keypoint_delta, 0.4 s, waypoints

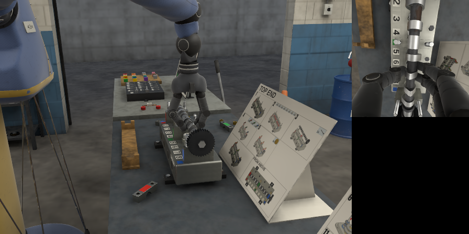R 38 356 981, 0 100 0, 98 0 18, 15, tips 0 -20 175, 15 17 178, -15 17 178. Base. Camera 513, -1 31 95, 100 2 0

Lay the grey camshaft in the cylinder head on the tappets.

R499505500514501502488501497t500528486i500479490m500477490
